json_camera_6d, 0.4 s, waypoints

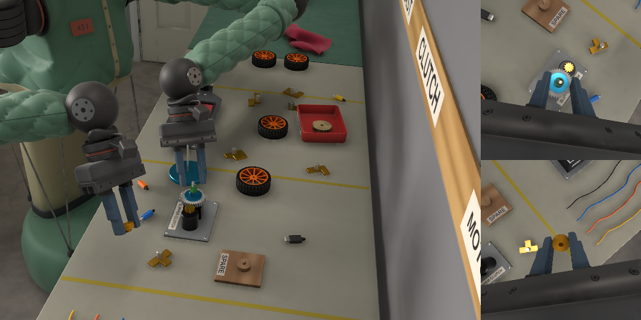R -198 112 967, 24 96 16, -57 27 -77, 24. L -99 40 1158, 11 99 6, -96 12 -24, 31. Camera 1646, 4 -81 -58
{"right": {"position": [-0.198, 0.112, 0.967], "rotation": [0.782, -0.096, -0.616, -0.575, 0.270, -0.772], "gripper": 0.024}, "left": {"position": [-0.099, 0.040, 1.158], "rotation": [0.248, 0.028, -0.968, -0.962, 0.121, -0.243], "gripper": 0.031}}

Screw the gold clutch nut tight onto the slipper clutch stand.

{"right": {"position": [-0.158, 0.075, 1.031], "rotation": [0.900, 0.002, -0.435, -0.403, 0.382, -0.832], "gripper": 0.020}, "left": {"position": [-0.100, -0.040, 1.165], "rotation": [0.249, 0.029, -0.968, -0.962, 0.121, -0.244], "gripper": 0.071}}
